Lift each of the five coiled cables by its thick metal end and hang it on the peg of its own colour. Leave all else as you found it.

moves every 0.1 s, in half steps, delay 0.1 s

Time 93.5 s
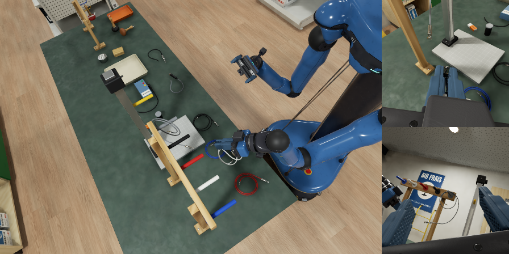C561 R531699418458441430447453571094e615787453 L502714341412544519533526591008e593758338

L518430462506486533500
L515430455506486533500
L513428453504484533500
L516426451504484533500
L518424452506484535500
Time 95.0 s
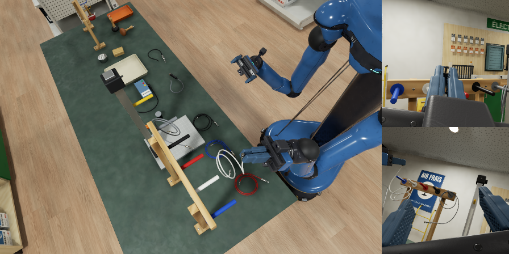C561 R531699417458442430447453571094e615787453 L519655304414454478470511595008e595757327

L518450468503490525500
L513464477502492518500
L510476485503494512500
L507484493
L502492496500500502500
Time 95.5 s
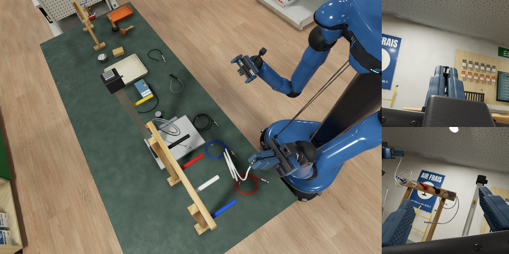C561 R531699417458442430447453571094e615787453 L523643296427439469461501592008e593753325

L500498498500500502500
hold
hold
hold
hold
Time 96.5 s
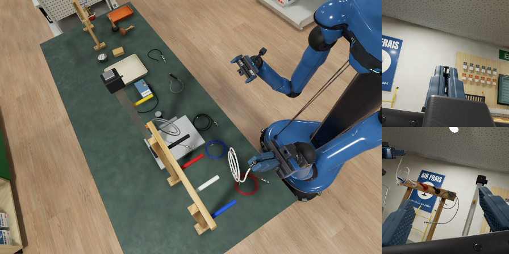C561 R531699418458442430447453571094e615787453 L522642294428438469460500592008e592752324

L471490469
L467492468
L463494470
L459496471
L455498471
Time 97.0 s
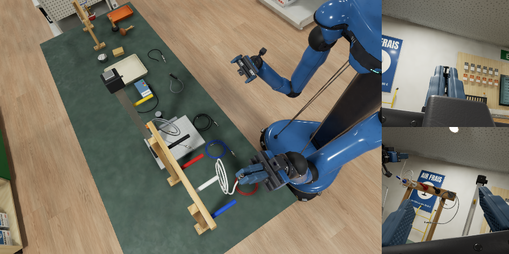C561 R531699417458442430447453571094e615787453 L513640286428438469460500592008e589746319

L455502473
L460512479504500500500
L467526486508500503500
L480544500511502505500
L489560509513504506500
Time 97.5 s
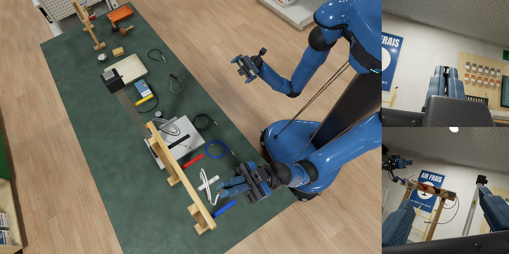C561 R531699417458442430447453571094e615787453 L501642279429438467461497592008e587742318

L494568515517504506500
L498572518522504504500
L504572515526504503500
L507572511528504499500
L509572507532504498500
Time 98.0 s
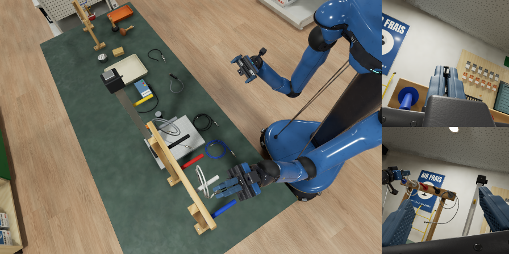C561 R531699417458442430447453571094e615787453 L500661283430442459465478591008e592754326

L509572505534502498500
L508570501536502498500
L506568499536502498500
L507564495536500502500
L505564492536498504500
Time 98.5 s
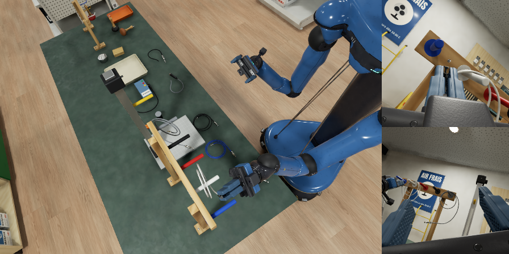C561 R531699417458442430447453571094e615787453 L502681284428459444466451580008e599762333

L503562492536498504500
L501562492536498504500
L503562492534496504500
L503564492534496504500
L503564492536498506500
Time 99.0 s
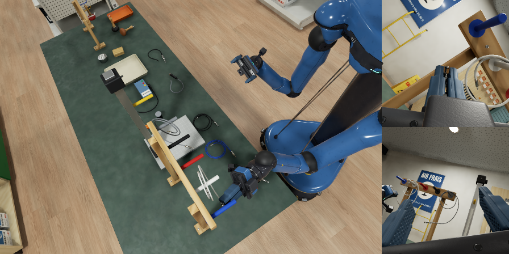C561 R531699417458442430447453571094e615787453 L503699281431477432468425558008e602766336

L503564492536498506500
L503562494534498504500
L502556496532498504500
L500542496524498503500
L500526498514498502500
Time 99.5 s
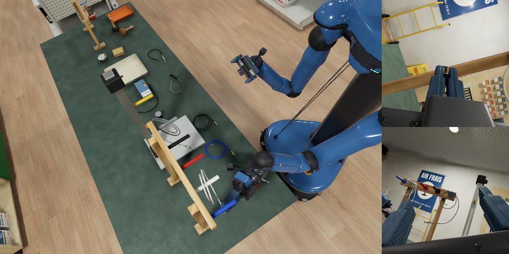C561 R531699417458442430447453571094e615787453 L504716280433497426471409530008e604768338

hold
L500502500502500500500
hold
hold
L502498500
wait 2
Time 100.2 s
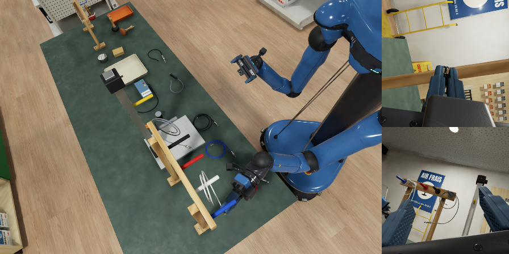C561 R531699417458442430447453571094e615787453 L504720279433501425472407524008e604768338

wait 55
L500500500500500500519
hold
hold
hold
hold
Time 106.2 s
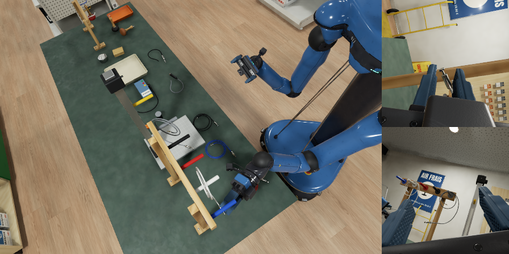C561 R531699417458442430447453571094e615787453 L504720279433501425472407524027e605768338

hold
hold
hold
L509498507
L526500519
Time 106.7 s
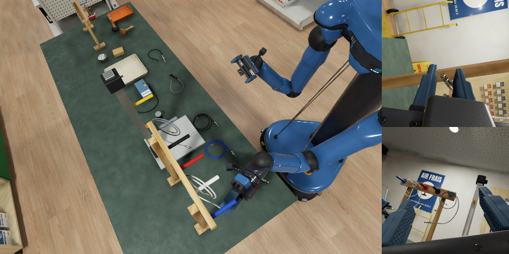C561 R531699417458442430447453571094e615787453 L504720279433501425472407524027e605768338

L538506535504500496500
L541510551511502495500
L531518564517502492500
L512528572526502487500
L498534574530504485500
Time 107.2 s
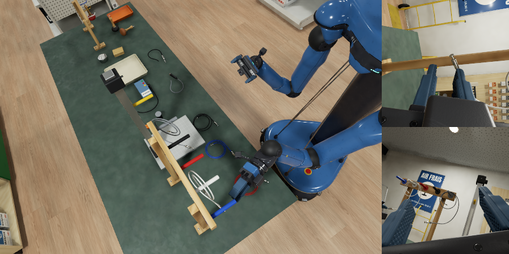C561 R531699417458441430447453571094e615787453 L513723292433512427467407515027e609772343

L491536576532504483500
L491536578532504483500
L491536579532504483500
L491534578534504484500
L491536578534504484500
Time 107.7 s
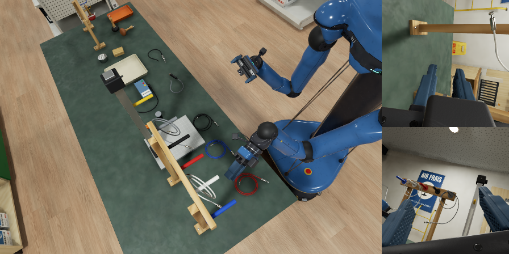C561 R531699417458442430447453571094e615787453 L511733314434543438454412488027e603768350

L493536580532506483500
L493534580532506483500
L493534580532504483500
L493532582534504484500
L495532580534504484500
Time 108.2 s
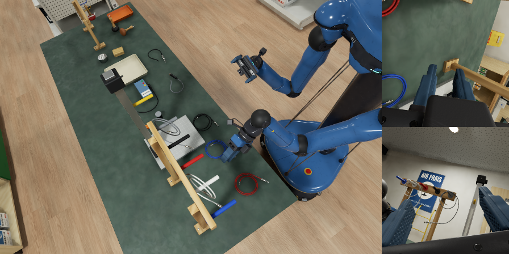C561 R531699417458442430447453571094e615787453 L509743336441569458441427465027e597763356

L495530580532504483500
L495532582532506483500
L495532582532506483500
L495530582532504483500
L495528582534504486500
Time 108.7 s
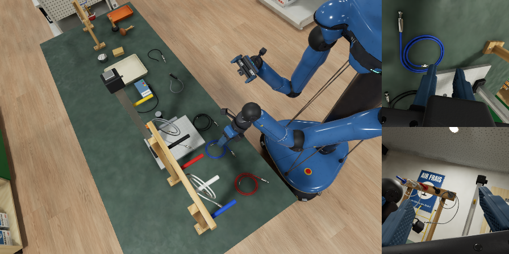C561 R531699417458442430447453571094e615787453 L507752359452586484429451449027e592758360

L495528580534504486500
L495528580532506483500
L495528582532506483500
L495528584534504486500
L495524578532504485500
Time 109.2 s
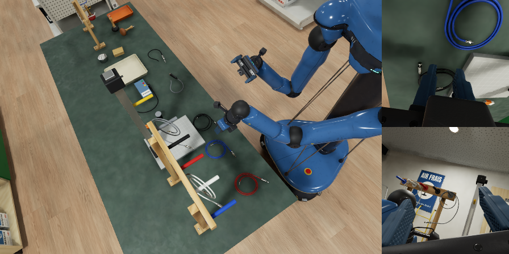C561 R531699417458442430447453571094e615787453 L505760382465593514422480441027e589754362

L496520568528504487500
L498514552521502490500
L498510532515502494500
L498504516508502497500
L499502506
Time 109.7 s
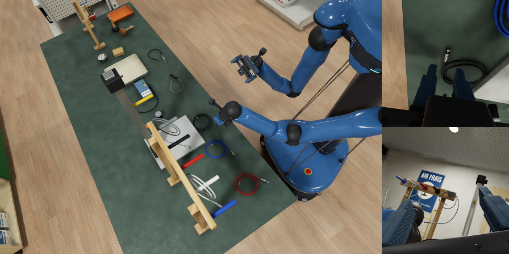C561 R531699418458442430447453571094e615787453 L504765396475591533419500441027e587751364

hold
L502500500
hold
L498504502500500500494
L493516507
L488526513
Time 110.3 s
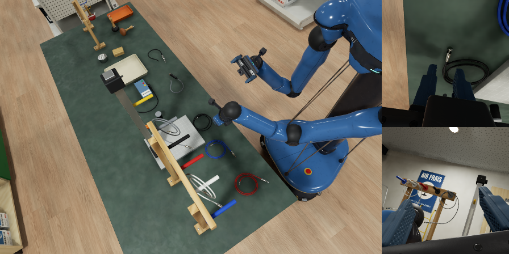C561 R531699417458442430447453571094e615787453 L504765397475591534419500441027e587751364

L486534515
L487536513
L491532509
L495524506
L498516504
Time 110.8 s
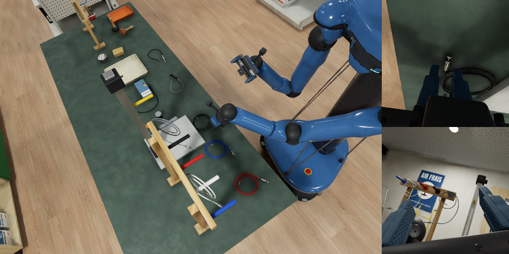C561 R531699418458442430447453571094e615787453 L501774400476591534419500441021e588751365

L500510502
hold
hold
L500500500500500500479
hold
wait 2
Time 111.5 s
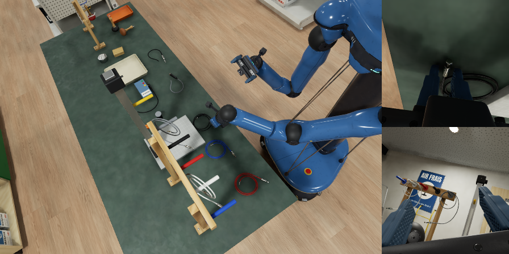C561 R531699417458442430447453571094e615787453 L501776400475591534419500441021e588752365

hold
hold
hold
hold
R500496500 L500496500
R500486500e500488500 L500486500e500488500
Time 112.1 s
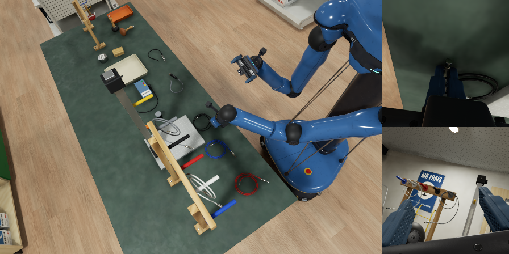C561 R531699417458442430447453571094e615787453 L501776400475591534419500441008e588752365

R500472500e502472500 L500472500e502472500
R502460500e502460500 L500458500e500462500
R502450500e496458500 L502450500e498458500
R502448500e492458501 L500448500e498456500
R500454500e496460500 L500454500e498458500
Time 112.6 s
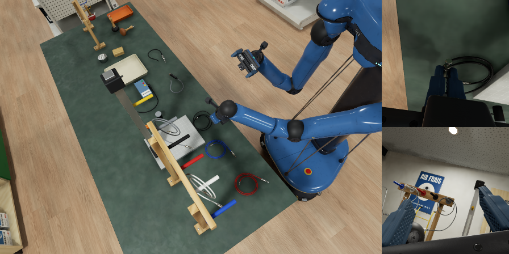C561 R531688418458441430447453571094e614779453 L501766400475591534419500441008e588744365

R500460500e500460500 L500460500e500460500
R500462500e502460500 L500462500e502462500
R500462500e502460500 L500462500e502462500
R500458500e502460500 L500458500e500462500
R502458500e502460500 L500458500e500460500
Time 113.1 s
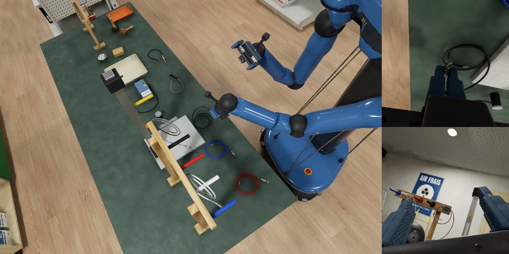C561 R531677418458442430447453571094e613768453 L501755400475591534419500441008e588733365

R502460500e502460500 L500460500e500462500
R500462500e502460500 L502462500e502462500
R500466500e506460499 L502466500e502464498
R500476498e512464499 L500476500e504468498
L500488500
